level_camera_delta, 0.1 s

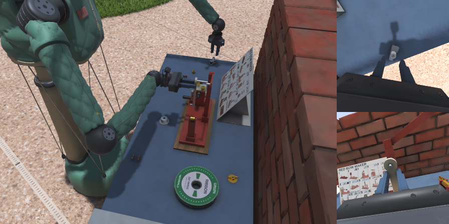R 130 855 1076, 98 0 -22, -22 1 -98, 21. L 330 1044 1675, 0 100 0, -64 0 76, 36. Base. Camera 1131, 0 70 72, 100 0 0

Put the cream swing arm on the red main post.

R503500499500500500479 L500500500
